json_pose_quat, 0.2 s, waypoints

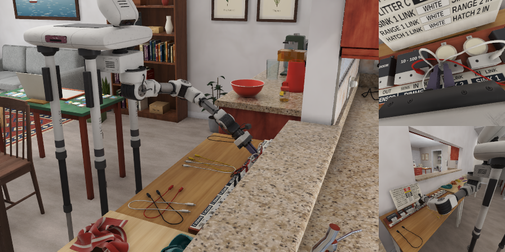R 810 225 782, 73 -1 -68, -1 -100 -1, 10. Base. Camera 1321 -1523 1564, -43 84 -33, 89 45 -1
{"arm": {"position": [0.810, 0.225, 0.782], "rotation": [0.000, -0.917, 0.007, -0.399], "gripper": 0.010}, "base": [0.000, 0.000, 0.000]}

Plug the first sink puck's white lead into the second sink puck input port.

{"arm": {"position": [0.810, 0.225, 0.783], "rotation": [0.001, -0.921, 0.006, -0.390], "gripper": 0.000}}
